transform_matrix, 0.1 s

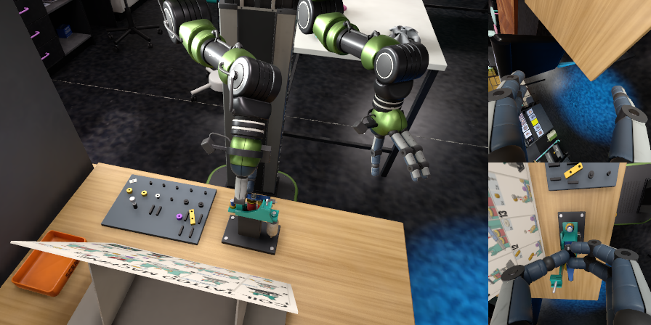R 541 84 1006, 5 -1 -100, -100 -3 -5, 0, tips 0 -9 130, 12 10 131, -12 4 129. L 413 404 1009, 61 33 -72, -63 -34 -69, 126, tips 0 75 145, 12 -74 147, -12 -74 147. Base. Camera 952 165 1533, -68 -13 -72, -20 98 1
right matrix: 0.030 -0.998 0.050 0.541 -0.999 -0.031 -0.013 0.084 0.015 -0.050 -0.999 1.006; gripper: 0.000; thumb: 0.000 -0.009 0.130; index: 0.012 0.010 0.131; middle: -0.012 0.004 0.129
left matrix: 0.479 -0.632 0.609 0.413 -0.878 -0.343 0.334 0.404 -0.002 -0.695 -0.719 1.009; gripper: 0.126; thumb: 0.000 0.075 0.145; index: 0.012 -0.074 0.147; middle: -0.012 -0.074 0.147
base: 0.000 0.000 0.000

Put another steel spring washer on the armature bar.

right matrix: 0.030 -0.998 0.050 0.541 -0.999 -0.031 -0.013 0.084 0.015 -0.050 -0.999 1.004; thumb: 0.000 -0.010 0.130; index: 0.012 0.011 0.131; middle: -0.012 0.005 0.129
left matrix: 0.479 -0.632 0.609 0.413 -0.878 -0.342 0.334 0.404 -0.003 -0.695 -0.719 1.008
